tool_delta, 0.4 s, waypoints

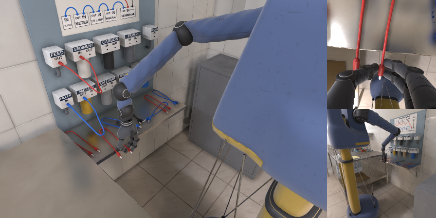R -156 880 863, -1 100 1, 66 0 76, 8, tips 0 -17 176, 15 12 178, -15 15 178. Base. Camera 1644, 3 57 82, 100 -4 0

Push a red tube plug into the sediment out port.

R498500494500500504492t500511497i500492497m500492497 B500500500
